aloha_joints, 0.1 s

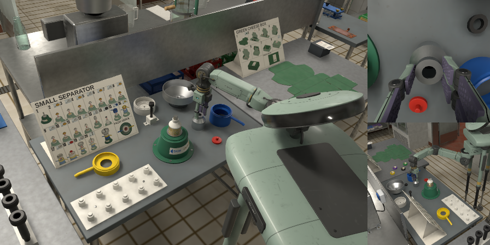R joints 39 99 -84 83 -82 97 7, 802 30 87, 0 0 -100, 61 -79 0, 40. Torso joints 606. Base. Camera -403 522 1130, 72 -25 -65, -26 -96 8
[0.681, 1.724, -1.463, 1.445, -1.431, 1.695, 0.128, 0.33, 0.606, 0.000, 0.000, 0.000]

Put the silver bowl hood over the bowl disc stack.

[0.678, 1.743, -1.447, 1.438, -1.415, 1.713, 0.128, 0.28, 0.606, 0.000, 0.000, 0.000]
